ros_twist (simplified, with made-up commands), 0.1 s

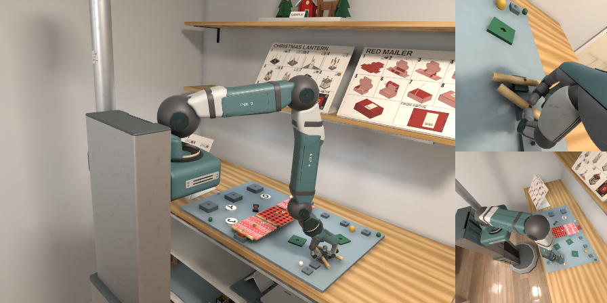R 466 -273 900, 2 2 -100, 79 -62 0, 2, tips 18 34 106, 19 57 108, 6 44 65. Base. Camera -484 -718 1582, 68 66 -30, 71 -70 5

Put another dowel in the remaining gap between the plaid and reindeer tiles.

twist: {linear: {x: 0.001, y: 0.000, z: 0.036}, angular: {x: 0.00, y: 0.00, z: 0.00}}
gripper: {position: 0.000}
thumb: {thumb_x: 0.000, thumb_y: 0.000, thumb_z: 0.000}
index: {index_x: 0.000, index_y: 0.000, index_z: 0.000}
middle: {middle_x: 0.000, middle_y: 0.000, middle_z: 0.000}
cmd_vel: {linear: {x: 0.000, y: 0.000}, angular: {z: 0.00}}
